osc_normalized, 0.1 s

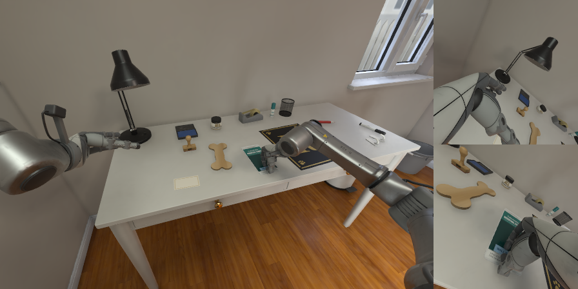R 643 -403 6, 0 0 -100, 100 -9 0, 2, tips 17 37 122, 19 64 124, 7 47 75, -11 44 66. L 622 97 258, 45 -80 -40, -79 -56 24, 104, tips 9 10 133, 25 -112 135, 6 -113 135, -11 -113 131. Camera 140 -27 539, 79 -24 -57, -29 -96 0

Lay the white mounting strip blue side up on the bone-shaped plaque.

[-0.002, 0.000, 0.016, 0.000, 0.000, 0.000, 1.00, 0.000, 0.000, 0.000, 0.000, 0.000, 0.000, 0.000, 0.000, 0.000, 0.000, 0.000, 0.000, 0.000, 0.000, 0.000, 0.000, 0.000, 0.000, -1.00, 0.000, 0.000, 0.000, 0.000, 0.000, 0.000, 0.000, 0.000, 0.000, 0.000, 0.000, 0.000]
